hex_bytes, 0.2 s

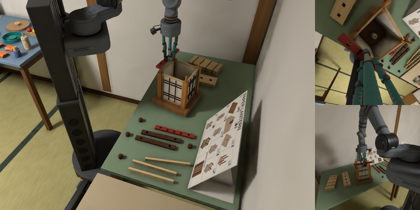R 66 725 1140, 0 100 0, 85 0 -53, 35. Base. Camera 999, 0 69 73, 100 0 0

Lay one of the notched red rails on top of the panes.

8037F3844800800800FF6800800800
